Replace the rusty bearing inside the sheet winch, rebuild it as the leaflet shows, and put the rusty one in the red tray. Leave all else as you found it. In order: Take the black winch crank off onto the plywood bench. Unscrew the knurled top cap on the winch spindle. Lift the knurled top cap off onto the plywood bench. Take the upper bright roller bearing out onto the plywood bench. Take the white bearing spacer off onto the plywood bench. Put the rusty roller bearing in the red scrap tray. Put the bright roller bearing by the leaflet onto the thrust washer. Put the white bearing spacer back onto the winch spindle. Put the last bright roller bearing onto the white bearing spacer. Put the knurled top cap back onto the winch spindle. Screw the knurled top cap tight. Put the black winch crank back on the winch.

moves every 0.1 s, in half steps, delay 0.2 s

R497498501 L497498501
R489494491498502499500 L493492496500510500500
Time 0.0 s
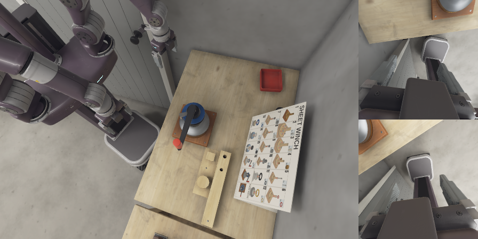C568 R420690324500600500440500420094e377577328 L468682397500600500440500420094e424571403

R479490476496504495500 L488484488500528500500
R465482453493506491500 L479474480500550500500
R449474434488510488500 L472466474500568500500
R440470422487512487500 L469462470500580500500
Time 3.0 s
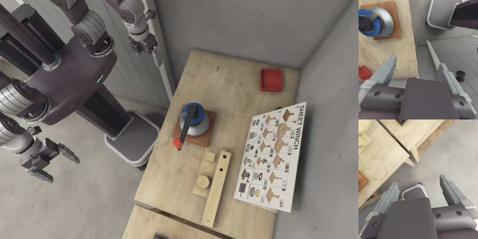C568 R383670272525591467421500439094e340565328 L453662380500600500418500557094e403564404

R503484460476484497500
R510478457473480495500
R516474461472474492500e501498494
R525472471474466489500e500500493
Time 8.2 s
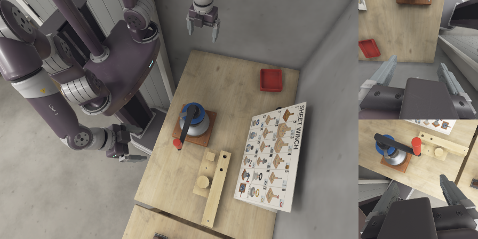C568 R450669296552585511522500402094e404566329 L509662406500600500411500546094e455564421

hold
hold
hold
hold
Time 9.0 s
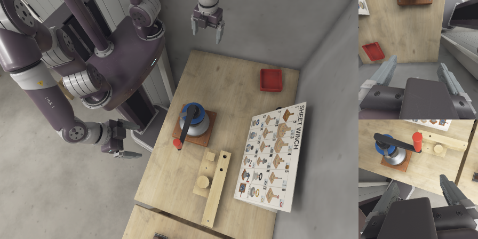C568 R447669297552585509516500401094e403566333 L512662404500600500414500550094e459564423

R514508499502498497496
R534520502504494493486
R558534504505490487500
R575542503507488481489
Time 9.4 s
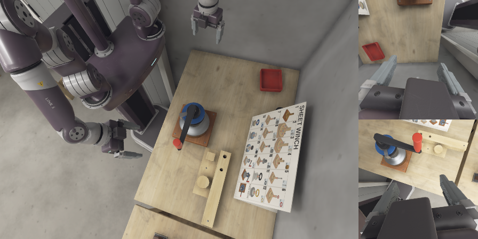C568 R448670297553584509517500401092e404566332 L511662403500600500414500550094e459564423

R584548504510488480500
R585550502511488478492
R580548503508488479500
R571542506507490481495
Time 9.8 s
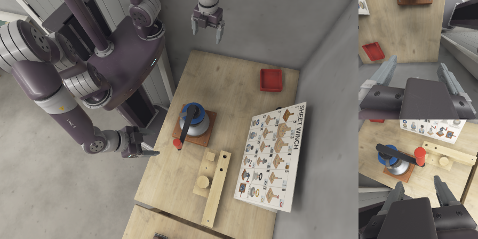C568 R463679298560577519525504403069e413573317 L511662404500600500414500550094e459564423

R557536511505494487500
R542532511502498492496
R531526511
R523522512
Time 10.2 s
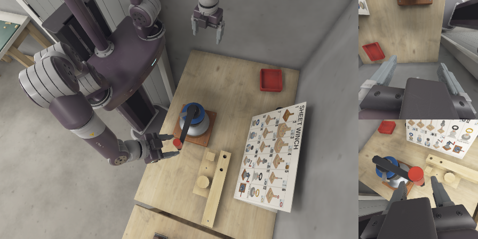C568 R478689299567569528533506406056e424585305 L512662403500600500414500550094e459564423

R514512508
hold
hold
hold
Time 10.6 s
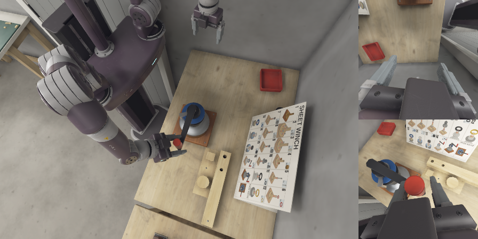C568 R484694301568568528533506406052e429589304 L512662403500600500414500550094e459564423

hold
hold
R498498503
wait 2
R496498502
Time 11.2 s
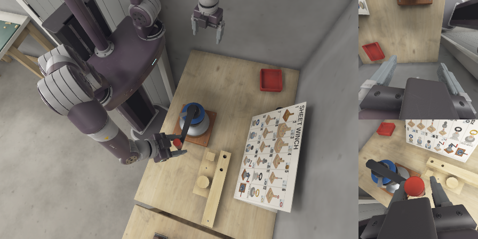C568 R484694301568567528533506406052e429589304 L512662403500600500414500550094e459564423

hold
R499498502
R501502503498498499500
R502506504498496499500
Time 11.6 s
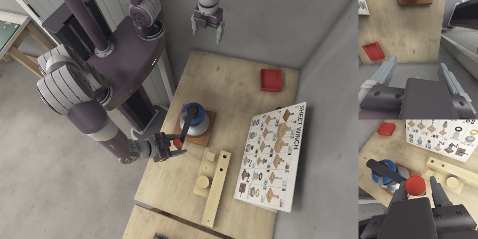C568 R483694301568567528533506406052e429589304 L512662403500600500414500550094e459564423

R502504504
R501500503500498500460
R498498503500500500460
R498498503500500500460
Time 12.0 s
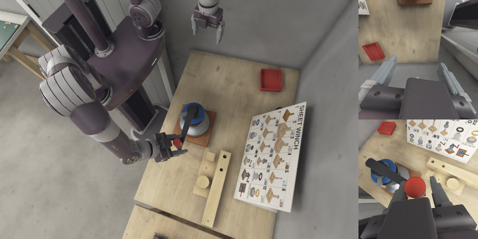C568 R484695301568567529535505406052e430590304 L512662403500600500414500550094e459564423

hold
hold
hold
R497498501500500500469
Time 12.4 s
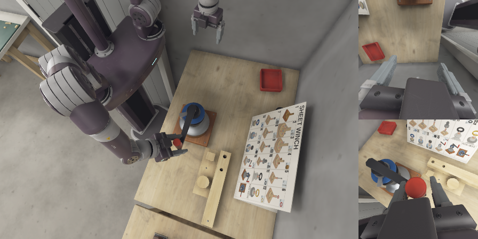C568 R484695301568567529535505406041e430590304 L512662404500600500414500550094e459564423

hold
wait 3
R498490503496500502500
R500478504491500504500
R500470504491500504500
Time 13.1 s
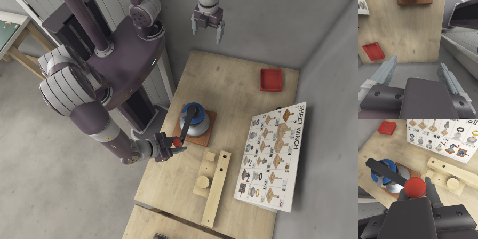C568 R484695301568567529535505406031e430590304 L512662404500600500414500550094e459564423

R500464504495500501500
R499456502497500501500
R505450496
R525460478
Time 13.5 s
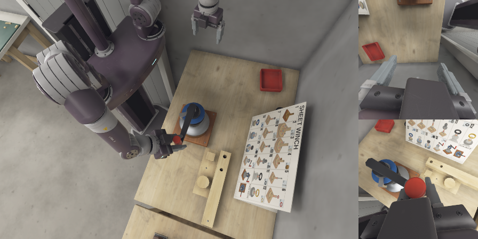C568 R484689302566571525534500406031e428584309 L512662404500600500414500550094e459564423

R545478460 L498500499500502500500
R563490442 L494510483500516500500
R574498430499502497500 L489520461500532500500
R578514428 L483534436500556500500
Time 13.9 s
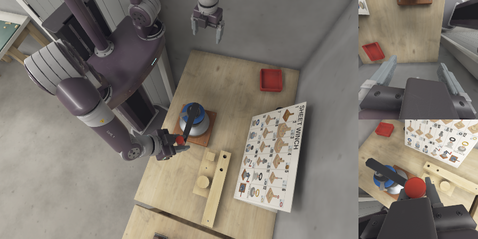C568 R490682298566571525535500406031e428581311 L511662404500600500414500551094e459564423

R575534433 L477546418500574500500
R566556441 L473550409497586501500
R555572447 L472550406497590501500
R549580453 L472550406497592501500
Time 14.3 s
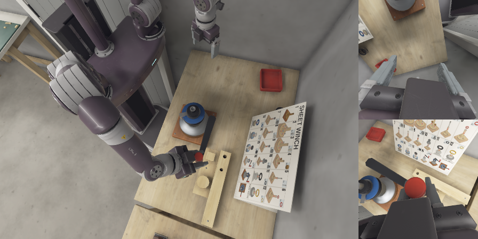C568 R506686283566571525535500406031e437591303 L509669391500600501439499579094e464566417

R547582456 L472552406497592501500
R540586464 L472552406496590502500
R534588471 L472550406496584502500
R520588482 L475544417496572502500
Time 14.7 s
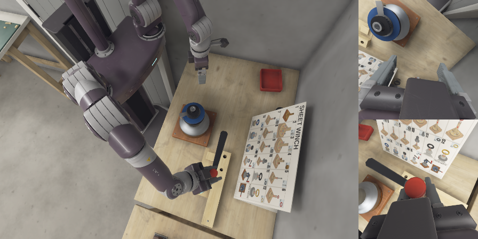C568 R517702273566571525535501406031e446610294 L503680370500600502501498600094e471571403

R511582490 L477536430497560501491
R502568497 L479530441496550500500
R499552502 L481524446496542500493
R498528503 L484520453497534501500
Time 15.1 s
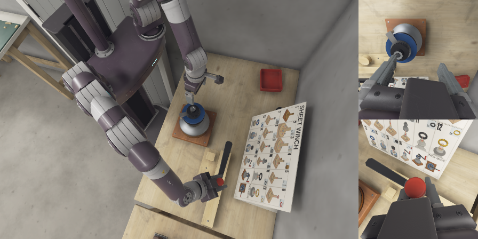C568 R523721268566571525535500406031e451629289 L498690352500600502552499585086e474579389

L486516461497528501500
R498498503 L491508476497518501500
L497502493
hold
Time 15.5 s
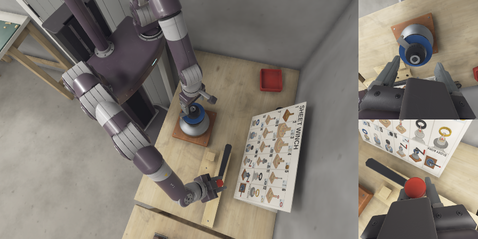C568 R523729268567571524534500406031e451636289 L495695342500600501573499569079e473584381

hold
R498498503
hold
hold
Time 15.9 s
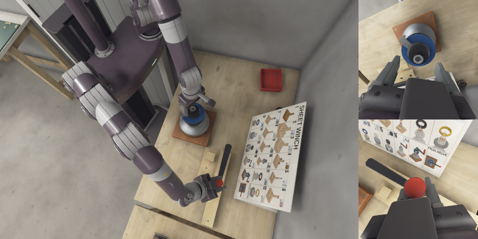C568 R523729268566571524534500406031e451636289 L495695341500600500575500566079e473585380

L500498504
hold
hold
hold
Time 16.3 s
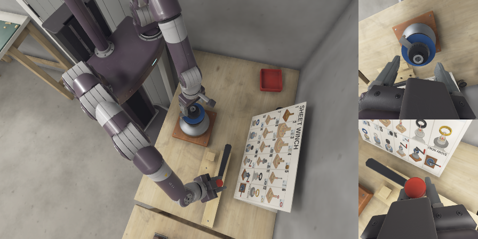C568 R523729268566571524534500406031e451636289 L495695341500600500575500567079e474585380

R500512504 L498512503500500500496
R500530507 L499528506500500500490
R500540507 L498542508
R500538507 L499548506
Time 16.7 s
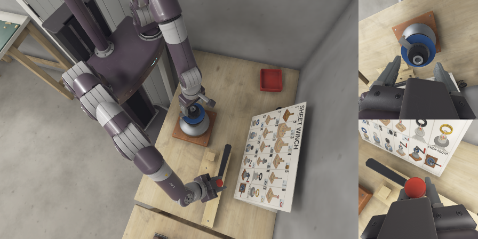C568 R523731268566571524534500406031e451637289 L495697341500600500575500567069e474585380

R499530506 L498542503
R498520503500500500500 L498532503
R498508503 L497518505
R498502503500500500525 L500504504498500499460
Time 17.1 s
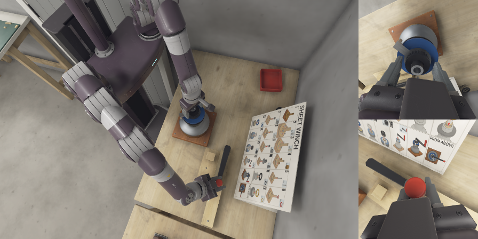C568 R523739269566571524534500406031e452645289 L495707341500600500575500567069e476591376

L500498504500500500460
L501498503500500500460
L502498504500500500490
L501498503500492500490
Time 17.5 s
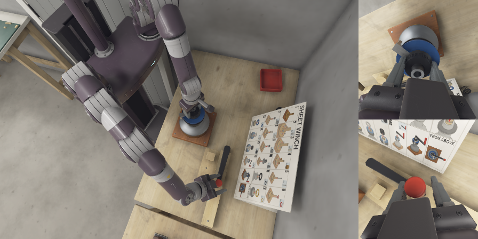C568 R523740269566571524534500406056e452647289 L494708341500600500575500567055e477592374

L501498503500450500490
R496494502 L501498503500404500500
R484480500 L502498504501382498500
R467466497500500500505 L501498505501378498500
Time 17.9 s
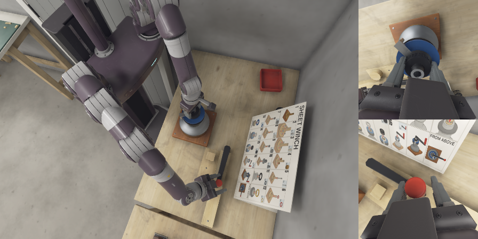C568 R523740269566571524535500406056e452647289 L494708341500600500557500582055e477592374

R448454509503496495500 L501498505501378498500
R431448529506492490510 L501498505501378498500
R425456560510490480500 L501498505501378498500
R425468583513486475510 L501498505501378498500
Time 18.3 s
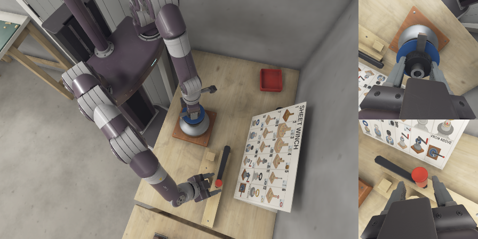C568 R515733269568569526535500407071e449639287 L494708341499600499472500596055e477592375

R427474594515484472500 L500498507503378499500
R428474597515482472510 L500498507503378499500
R430476598516482470500 L500498507503378499500
R434478598518480471503 L500498507500378500500
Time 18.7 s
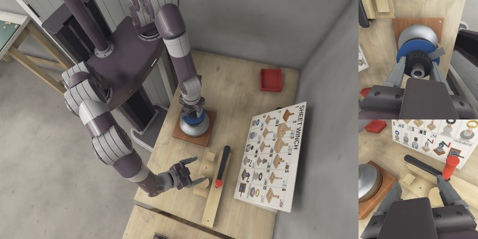C568 R499726285576553537543501410091e441630285 L494708341500600500408500539055e477592375

R451486597518476474500 L500498507500378500500
R471496595516470477500 L500498507502378501500
R488504591517466480500 L500498507502378501500
R498508585518466483500 L499498506503378499500
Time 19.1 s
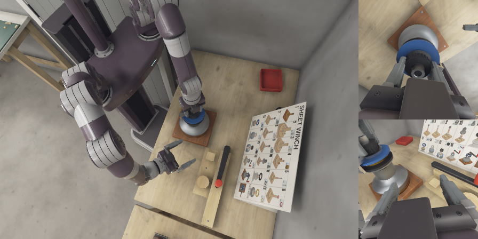C568 R487723304578533553556501417094e435634283 L495708341500600499412500453055e477592375

R502512583516466484500 L499498506501378498500
R502512578515468483500 L499498506501378498500
R501510568513472487500 L499498506503378499500
R499506556511476490500 L499498506502380501500
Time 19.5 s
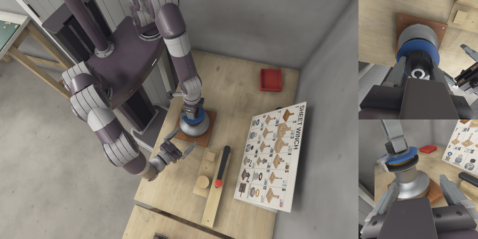C568 R487725321565516574575501434094e441645285 L495708341500600499482499402055e477592375

R498502534507486492500 L499498506502380501500
L497498505503380499500
R500500504 L498498503503380499500
L498498503502378501500
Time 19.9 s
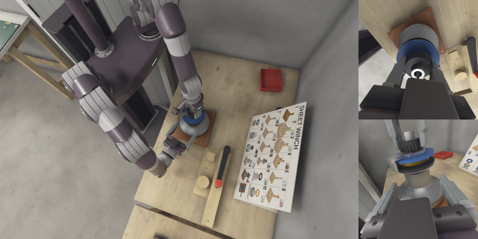C568 R486726331555506583584500445094e446654290 L495708341500600499565499424055e476592375

L500498504500378500500
L500498504500388500513
L500498504500430500500
L501498503500474500500
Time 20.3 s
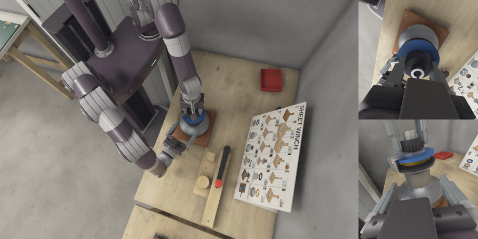C568 R486726331555506583583500445094e446654290 L494708341500600500600500502055e476592375

L499498502500496500500
L499498502500508500500
L498498503500550500500
L498498503500594500500
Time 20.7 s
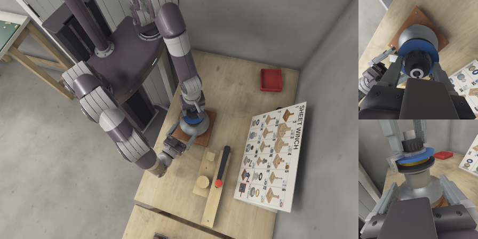C568 R487726331555506583583500445094e446654290 L495708341500600500597500523068e476592375

L499498502499616502500
L501500503499620502500
L501500503499622502500
L499498502500622500500
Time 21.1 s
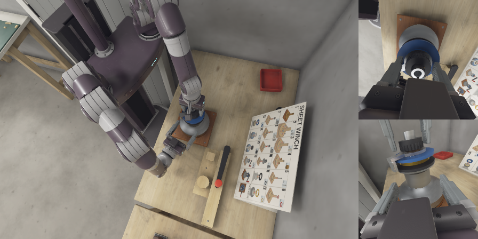C568 R487726331555506583583500445094e446654290 L494708341500600500590500457068e476592375

L498498503500620500500
L498498503499620502500
L501498503499620502500
L501498503499620502500
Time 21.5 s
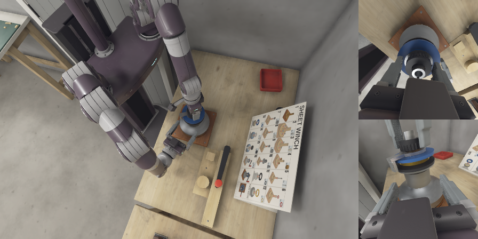C568 R487726331555506583583500445094e446654290 L494708341500600500523500403068e476593375

L499498502500620500500
L499498502500622500500
L498498503499622502500
L500498504499620502500
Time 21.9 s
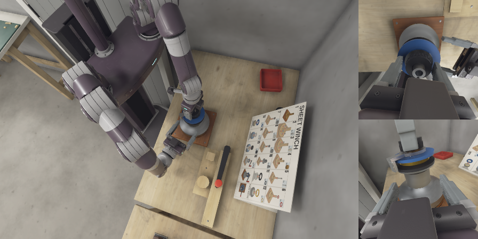C568 R487726331555506583583500445094e446654290 L495708341500600500439500421068e476593375

L501500503500620500500
L499500502500620500500
L498498503500620500500
L498498503500620500500
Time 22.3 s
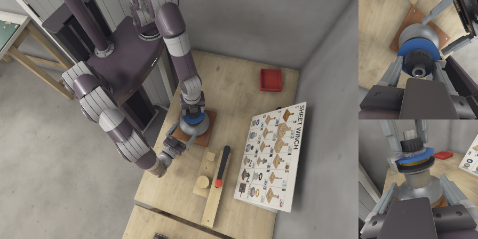C568 R487726331555506583583500445094e446654290 L495708341500600500400500498068e476593375

L498498503499620502500
L500498504499622502500
L501498503500622500500
L499500502500620500500
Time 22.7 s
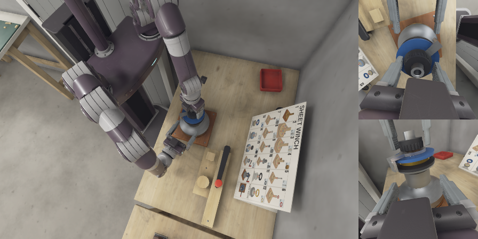C568 R487726331555506583583500445094e446654290 L494708341500600500435500576068e476593375

L498500503499620502500
L500498504497620501500
L501498503497620501500
L499498502500612500500
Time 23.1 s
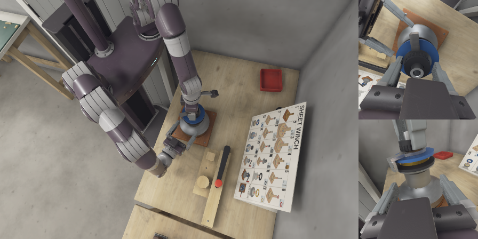C568 R487726331555506583583500445094e446654290 L494708341500600500519500598068e476593375

L499498502500572500500
hold
hold
hold
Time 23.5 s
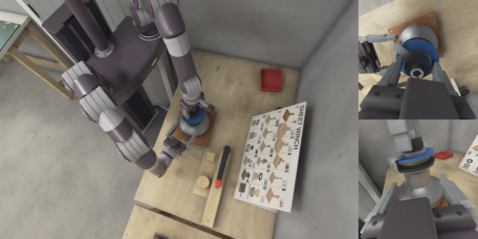C568 R487726331555506583583500445094e446654290 L494708341500600500575500567068e476593376

hold
hold
R501498503
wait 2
R500498504
hold
L498498503500500500460
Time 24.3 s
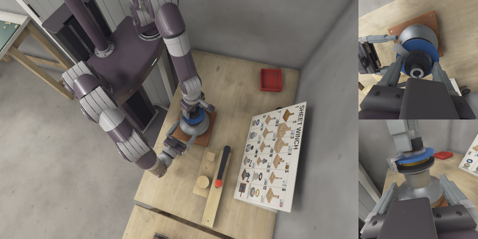C568 R487726331555506583583500445094e447654290 L495708341500600500574500567068e476593376

R499498502 L498498503500500500460
L501498503500502500460
L502498504500500500490
L502498504498492499490
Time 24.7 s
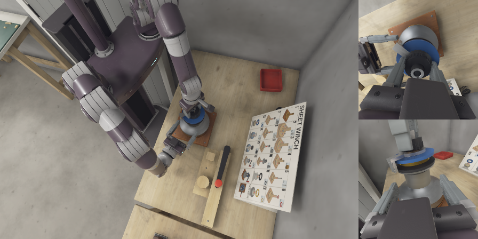C568 R487726331555506583583500445094e447654290 L494708341500600500574500567054e476593376

L501498503498450499490
L501498503500406500500
L502498504500384500500
L502498504501380498500
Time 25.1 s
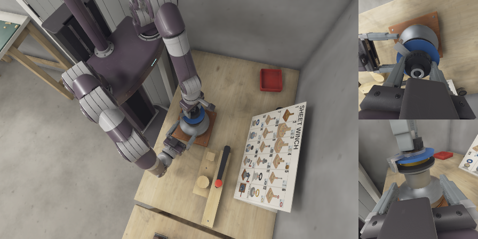C568 R487726331555506583583500445094e447654290 L494708341500600500564500577054e476593376

L502498504501378498500
L502498504501378498500
L501498505501380498500
L501498505500380500500
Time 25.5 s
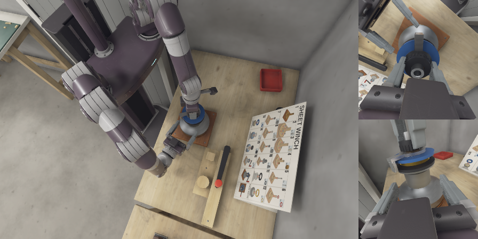C568 R487726331555506583583500445094e447654290 L494708341500600499483500598054e476593376

L501498505500378500500
L503498507501378498500
L503498507503378499500
L501498505500378500500
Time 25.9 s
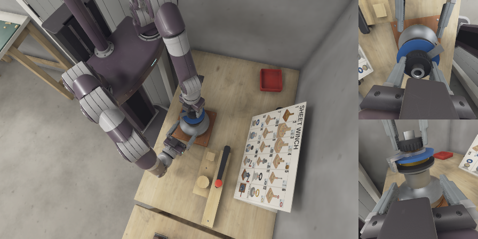C568 R487726331555506583583500445094e447654290 L494708341500600499413500549054e476593376

L501498505500380500500
L500498507500380500500
L500498507500378500500
L500498507500378500500
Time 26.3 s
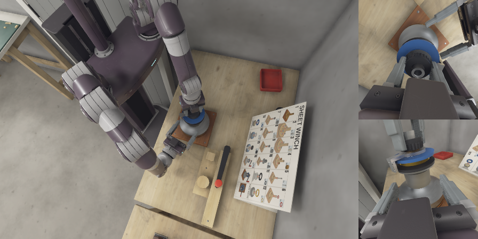C568 R487726331555506583583500445094e447654290 L494708341500600499407500463054e476593376

L500498507502378501500
L500498507502378501500
L500500507501380498500
L499500506501380498500
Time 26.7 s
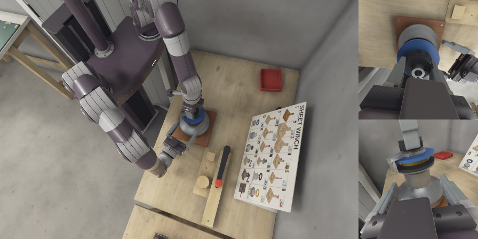C568 R487726331555506583583500445094e447654290 L495708341500600499471500404054e476593376

L499500506501378498500
L499500506500378500500
L500500504500380500500
L500500504500380500500
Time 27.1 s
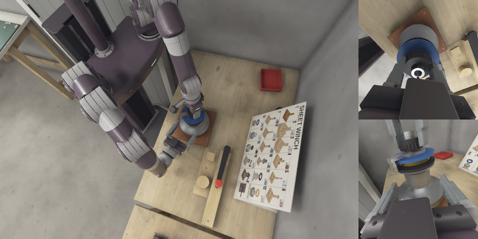C568 R487726331555506583583500445094e447654290 L495708341501600500556499417054e476593376

L500500504500378500500
L500500504500386500514
L500500504502428501500
hold
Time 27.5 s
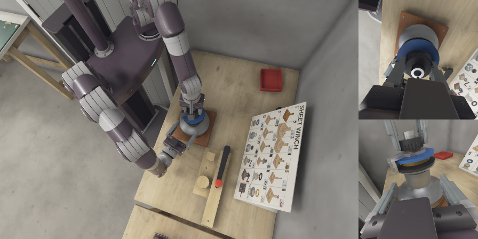C568 R487726331555506583583500445094e447654290 L494708341500600500600500492054e476593376

hold
L499498502498508499500
L499498502498550499500
L498498503500596500500
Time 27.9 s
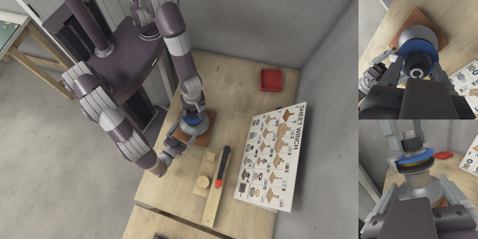C568 R487726331555506583583500445094e447654290 L495708341499600500597500523068e476593376

L498498503500616500500
L501498503500620500500
L501498503500620500500
L499498502499622502500
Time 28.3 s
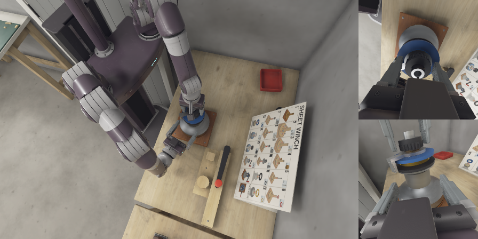C568 R487726331555506583583500445094e447654290 L494708341500600500594500467068e476593376

L498498503499622502500
L500498504500620500500
L501498503500620500500
L499498502500620500500
